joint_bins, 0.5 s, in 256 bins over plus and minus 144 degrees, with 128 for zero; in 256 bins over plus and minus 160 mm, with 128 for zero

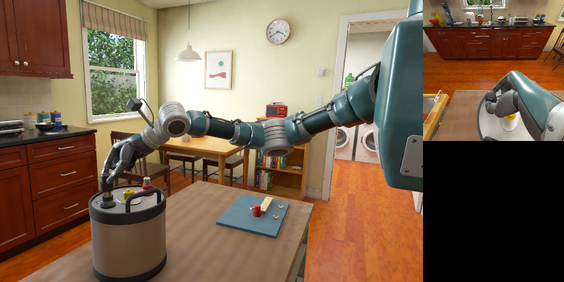R joints 59 21 -61 87 31 -62 88, 677 67 1086, 16 57 -81, 96 -28 -1, 10, tips 17 30 124, 15 65 125, 6 45 62, -10 43 56, -22 42 51. Torso joints 829. Base. Camera 147 521 1310, 46 -87 -19, -88 -47 2

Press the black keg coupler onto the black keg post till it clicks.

127 128 128 127 127 129 128 0 127 128 128 128 128 128 128 128 128 128 128 128 128 128 128 128 128 128 128
